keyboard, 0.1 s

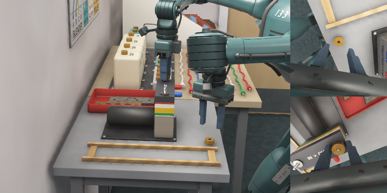R 72 464 1466, 0 100 0, 30 0 95, 36. L 203 556 1298, 0 100 0, -83 0 56, 43. Base. Camera 626, 1 35 94, 100 -1 0

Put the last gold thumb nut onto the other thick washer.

R> q12
